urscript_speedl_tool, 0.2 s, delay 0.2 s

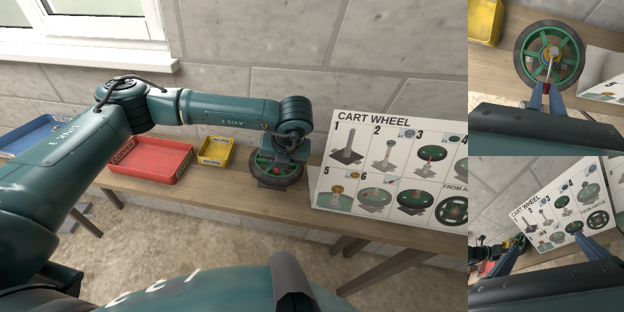R 432 204 135, -3 51 86, 91 37 -19, 110. L 124 366 354, 7 94 34, 98 0 -22, 14. Base. Head 14 43. Camera 1306, 0 68 73, 100 0 0

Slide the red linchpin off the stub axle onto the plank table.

speedl(in_tool([0.000, 0.000, 0.000, 0.00, 0.00, 0.00]), a=5) # right
rq_move(0) # right
speedl(in_tool([0.000, 0.000, 0.000, 0.00, 0.00, 0.00]), a=5) # left
rq_move(255) # left
set_base([0.000, 0.000, 0.00])
set_head([0.00, 0.00])
